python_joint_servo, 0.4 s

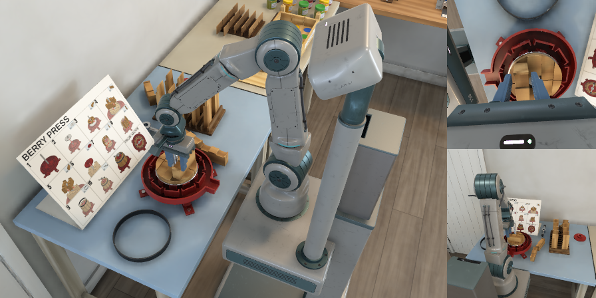R joints 5 4 18 133 -2 44 -75, 384 70 155, 0 0 -100, 100 -1 0, 34. Torso joints 456. Base. Camera -96 795 1146, 28 -62 -73, -91 -40 0
arm.servo_j([0.086, 0.063, 0.310, 2.313, -0.035, 0.769, -1.311])
arm.gripper.move(0.034)
torso.move(0.456)
base.move(0.000, 0.000, 0.000)

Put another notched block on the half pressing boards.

arm.servo_j([0.118, -0.099, 0.253, 2.137, 0.023, 1.096, -1.795])
arm.gripper.move(0.038)
